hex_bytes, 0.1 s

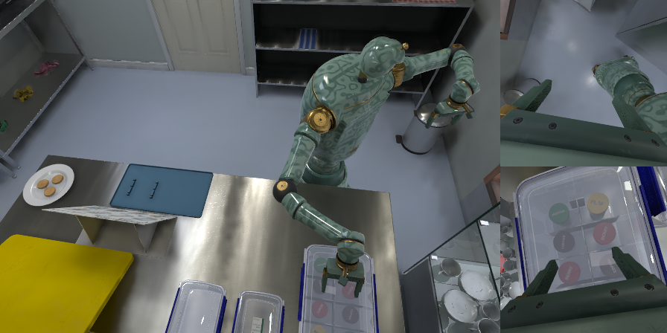R 236 1070 218, -8 88 -47, -99 0 17, 98. L 803 1026 916, -1 100 0, -99 -1 -14, 110. Base. Camera 1204, -5 82 57, 100 7 0

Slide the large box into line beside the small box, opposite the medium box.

8698048388038237EB1BA800800800800800800000800800800
